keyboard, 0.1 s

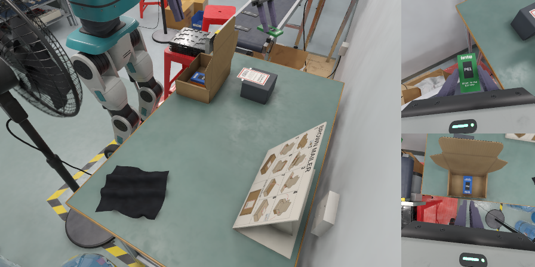R -79 401 924, 26 95 -15, -51 0 -86, 9. L 339 557 1168, 33 87 -37, -74 0 -67, 57. Base. Camera 1390, 0 75 66, 100 0 0

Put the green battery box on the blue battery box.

R> d1 r2 s13 q4 l1 L> a21 s6 q2 x10
